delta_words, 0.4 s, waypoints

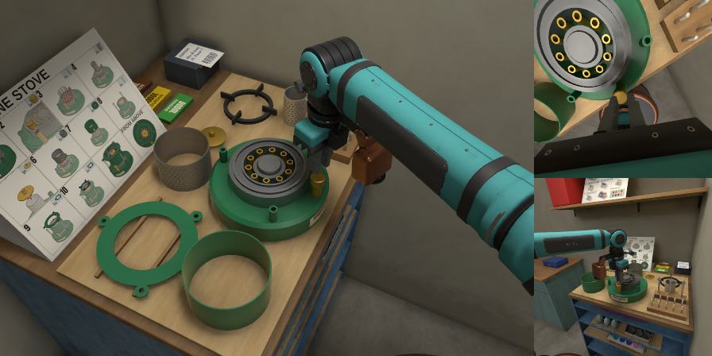R 105 669 620, 0 100 0, 76 0 65, 17. Camera 827, 0 75 66, 100 0 0

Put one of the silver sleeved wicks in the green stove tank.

R right 34 down 25 away 146 ccw 2
